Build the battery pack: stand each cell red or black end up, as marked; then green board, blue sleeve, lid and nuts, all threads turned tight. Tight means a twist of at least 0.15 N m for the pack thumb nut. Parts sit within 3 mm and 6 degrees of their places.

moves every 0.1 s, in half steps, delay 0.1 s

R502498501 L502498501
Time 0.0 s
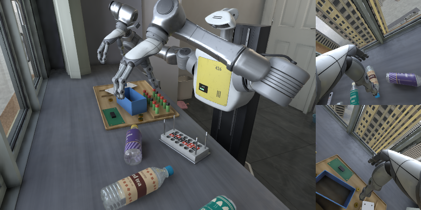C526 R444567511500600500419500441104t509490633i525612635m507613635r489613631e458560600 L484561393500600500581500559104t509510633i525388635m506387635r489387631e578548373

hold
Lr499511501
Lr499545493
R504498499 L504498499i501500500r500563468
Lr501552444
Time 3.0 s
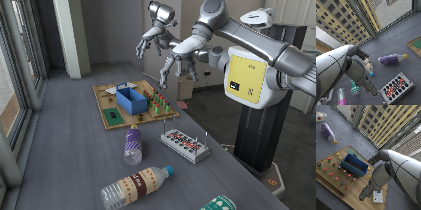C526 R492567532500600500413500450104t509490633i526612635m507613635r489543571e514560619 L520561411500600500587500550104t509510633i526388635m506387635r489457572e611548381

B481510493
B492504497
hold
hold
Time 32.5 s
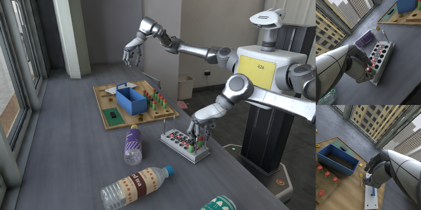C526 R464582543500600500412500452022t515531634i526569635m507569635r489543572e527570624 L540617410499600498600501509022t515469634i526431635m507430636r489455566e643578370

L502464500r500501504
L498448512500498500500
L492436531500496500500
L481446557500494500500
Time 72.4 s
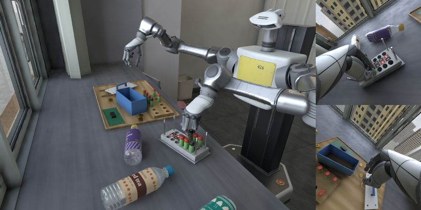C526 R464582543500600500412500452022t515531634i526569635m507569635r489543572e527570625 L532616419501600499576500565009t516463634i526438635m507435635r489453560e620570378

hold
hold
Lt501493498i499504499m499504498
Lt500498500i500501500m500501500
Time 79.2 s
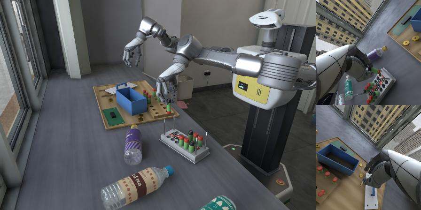C526 R464582543500600500412500452022t515531634i526569635m507569635r489543572e527570625 L512591437513595473590500544010t516463634i525438635m507436635r489453560e593550401

L532496402498466500500t500490497
L526526421500472500500t500490497
L519554445500480500500t500490497e514530478
L512572470498488500500t500490497e505534487
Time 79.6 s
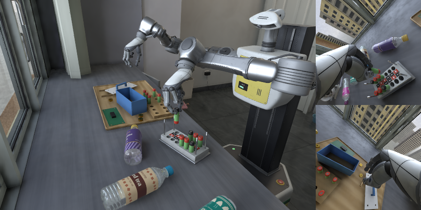C526 R464582543500600500412500452022t515531634i526569635m507569635r489543572e527570625 L517594419519596477578500563010t516463634i525438635m507436635r489453560e600551393

L506572489t499490497e497534493
L502560498t499490497e495536495
L502542500t499490497e495530497
L504520499t499490497e496516499
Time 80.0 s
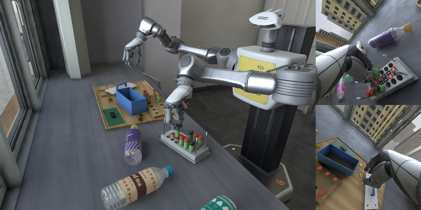C526 R464582543500600500412500452022t515531634i526569635m507569635r489543572e527570625 L518608416520595477576500566010t516463634i525438635m507436635r489453560e601558391

L504506499t499490497e498504502
Lt499490497
Lt499490497
Lt499490497
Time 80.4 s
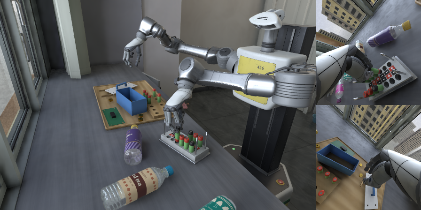C526 R464582543500600500412500452022t515531634i526569635m507569635r489543572e527570624 L518610416520595477576500565010t516463634i525438635m507436635r489453560e601560391

L502498502t499490497m500506497
L502500502t499490497
L502506502t499490497
L502510500t499490497
L502512500t499490497
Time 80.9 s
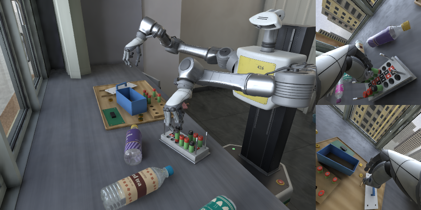C526 R464582543500600500412500452022t515531634i526569635m507569635r489543572e527570624 L518611416520595477576500565010t516463634i525438635m507436635r489453560e600560391

L502512500t499490497
L502516500t499490497
L504518499t499490497
L504516499t499490497
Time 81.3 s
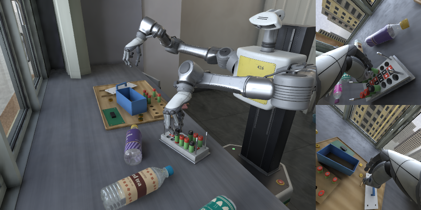C526 R464582543500600500412500452022t515531634i526569635m507569635r489543572e527570624 L518614417520595477576500566010t516463634i525438635m507436635r489453560e600563391

L502512498t498490497
L502506500t498490497
Lt498490497i500504499
Lt498490497
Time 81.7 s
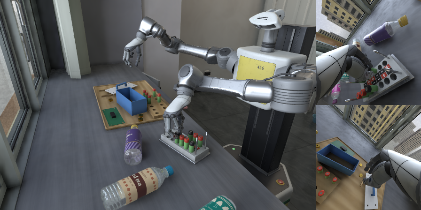C526 R464582543500600500412500452022t515531634i526569635m507569635r489543572e527570624 L518617416520595477576500565010t516463634i525438635m507436635r489453560e600564391

Lt498490497
Lt499492498i499503499m500505498
Lt500497499i499501499m500502499
Lt500501500i500499500m500499500
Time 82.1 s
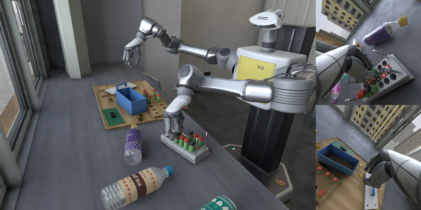C526 R464582543500600500412500452022t515531634i526569635m507569635r489543572e527570624 L518617417520595477576500565010t516463634i526438635m507436635r489453560e600564391

hold
Li500499500m500499500
Lt500501500i500498500m500499500
Lt500503500i500497500m500497500
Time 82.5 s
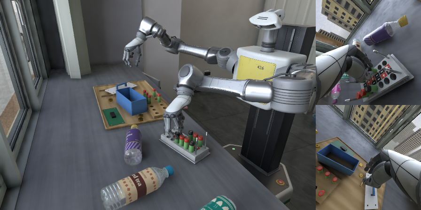C526 R464582543500600500412500452022t515531634i526569635m507569635r489543572e527570624 L518617417520595477576500565013t516465634i526436635m507434635r489453560e600564391

Lt499504500i500497500m500497500
Lt500502500i500496500r500501502
Lr500502506
Lr500503507
